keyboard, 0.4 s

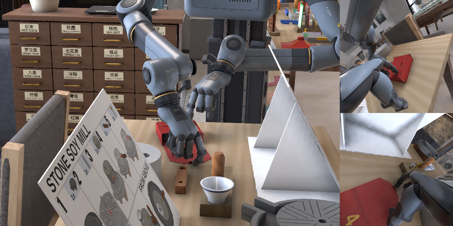R 39 545 1307, -6 99 8, 58 10 -81, 37, tips 17 10 114, 27 83 115, 6 44 75, -13 40 67. L 98 513 1547, -9 99 -11, 58 15 80, 50, tips 17 -1 123, 28 -92 125, 6 -44 75, -13 -40 67. Base. Camera 555, 0 31 95, 100 -1 0

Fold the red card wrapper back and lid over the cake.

R> a1 r2 w8 x1 L> x1
